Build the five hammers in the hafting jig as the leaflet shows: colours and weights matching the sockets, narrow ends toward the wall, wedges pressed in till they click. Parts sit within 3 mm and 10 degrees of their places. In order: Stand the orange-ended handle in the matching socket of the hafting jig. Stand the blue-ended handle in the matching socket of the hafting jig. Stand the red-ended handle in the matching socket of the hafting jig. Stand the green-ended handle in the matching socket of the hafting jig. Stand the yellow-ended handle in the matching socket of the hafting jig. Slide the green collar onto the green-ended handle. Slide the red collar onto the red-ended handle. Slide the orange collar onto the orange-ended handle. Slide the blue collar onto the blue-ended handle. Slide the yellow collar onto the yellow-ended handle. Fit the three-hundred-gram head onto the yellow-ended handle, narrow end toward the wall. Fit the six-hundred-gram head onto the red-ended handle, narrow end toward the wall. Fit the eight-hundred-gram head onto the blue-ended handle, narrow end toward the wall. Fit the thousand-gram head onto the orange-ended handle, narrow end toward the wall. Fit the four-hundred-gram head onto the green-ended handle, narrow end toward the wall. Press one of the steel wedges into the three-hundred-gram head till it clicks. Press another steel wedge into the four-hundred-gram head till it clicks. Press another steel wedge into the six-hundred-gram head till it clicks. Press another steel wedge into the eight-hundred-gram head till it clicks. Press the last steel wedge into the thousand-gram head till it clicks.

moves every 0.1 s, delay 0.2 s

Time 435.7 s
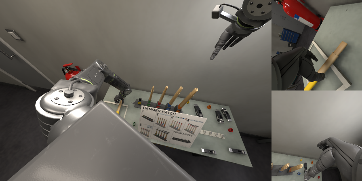C555 R582549334500600500563500577081t513490603i518589604m503590605r489590602l476588586e600513247 L465689349505593464596486477027t513488604i512434606m506464562r492466556l482467550e454580339 E539555

L501520498t500495500i500505500
L501516498t500495500i500506500
L500510498t500496500i500506500
Lt500496500i500506500
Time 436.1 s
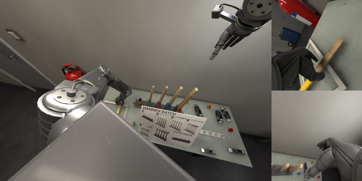C555 R582549334500600500563500577081t513490603i518589604m503590605r489590602l476588586e600513247 L466696348505593463597486478024t513486604i512436606m506464562r492466556l482467550e457586336 E539555

Lt500496500i500506500
Lt500496500i501506500
Lt500496500i501507500
Lt500496500i500503500
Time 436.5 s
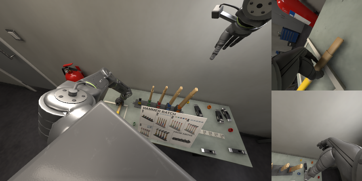C555 R582549334500600500563500577081t513490603i518589604m503590605r489590602l476588586e600513247 L466699348505593463597486478015t513481604i512443606m506464562r492466556l482467550e459589334 E539555

Lt500496499i500505498r500500499
L500498499t500492498i501509497m500500498r500500498l500499498
L500492498t501489497i502512496m500500497r500500497l501500498
L499483497i502511497l501500498
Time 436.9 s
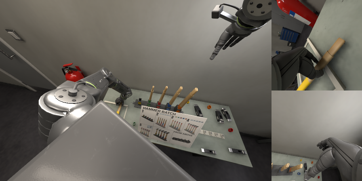C555 R582549334500600500563500577081t513490603i518589604m503590605r489590602l476588586e600513247 L466699348505593464597486478012t513480605i513447606m506464562r492466555l482467550e459588334 E539555

L499473495t501489498i502512497m500500497r500500498l500500498
L498466492r500500498l500500498e484471514
L498462488m500500497r500500498l500500498
L497461485
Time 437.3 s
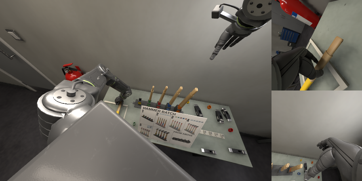C555 R582549334500600500563500577081t513490603i518589604m503590605r489590602l476588586e600513247 L466693348505593464597486478011t513479604i513447606m506463559r492466552l482467547e456584336 E539555

L497462482t501488497m500500497r500500498l500499498
L496465481
L497471482
L497478485t501489497i501511496m500500498r500499498l500499499
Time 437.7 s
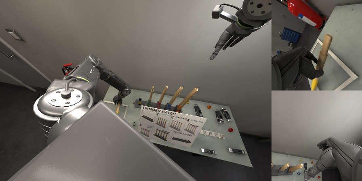C555 R582549334500600500563500577081t513490603i518589604m503590605r489590602l476588586e600513246 L465682344506593464597486478011t513479605i513448606m506463556r492466550l482467545e448573340 E539555

L499487491
L499494495
Lm500499499r500499499l500499499
hold
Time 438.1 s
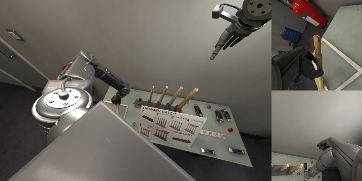C555 R583549334500600500563500577081t513490603i518589604m503590605r489590602l476588586e600513247 L464673339505593464597486478011t513479604i513448605m506463553r492465548l482465543e442568341 E539555

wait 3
L500486499t502485496i502513495r499499500
L500474499i502514495
L499466501502504499500
L498467503505509498500t501485496
